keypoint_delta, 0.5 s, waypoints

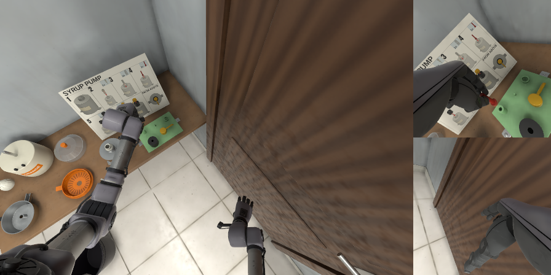R 164 1016 -4, 10 99 -3, 34 0 94, 96, tips 15 -12 123, 26 105 124, 5 106 125, -16 106 122, -40 102 103. L -333 779 397, 0 100 0, 23 0 -97, 2, tips 14 -37 125, 21 -55 126, 5 -53 125, -12 -42 59, -27 -39 53. Base. Camera 1705, 0 93 36, 100 0 0

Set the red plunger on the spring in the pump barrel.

R500500500500500500500500500 L424446420498500503501500495t502492497i499506498m500502499r500500499l500500500 B500500500
